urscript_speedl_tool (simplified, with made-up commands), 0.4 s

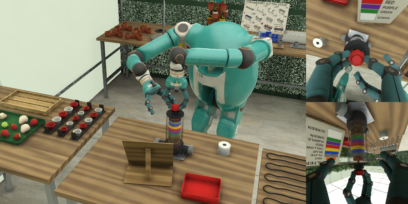R 52 776 1341, 49 50 -71, 82 1 57, 110, tips 0 -64 146, 12 63 147, -12 63 147. L 102 727 1274, -1 100 0, -99 -1 11, 29, tips 0 24 145, 12 -23 146, -12 -22 146. Base. Camera 975, 0 49 87, 100 -1 0

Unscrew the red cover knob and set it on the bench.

right: speedl(in_tool([0.000, 0.000, 0.000, 0.00, 0.00, 0.00]), a=5)
right: rq_move(32)
right: set_thumb([0.000, 0.000, 0.000])
right: set_index([0.000, 0.000, 0.000])
right: set_middle([0.000, 0.000, 0.000])
left: speedl(in_tool([-0.001, -0.001, 0.000, 0.02, -0.01, -2.19]), a=5)
left: rq_move(226)
left: set_thumb([0.000, 0.000, 0.000])
left: set_index([0.000, 0.000, 0.000])
left: set_middle([0.000, 0.000, 0.000])
set_base([0.000, 0.000, 0.000])
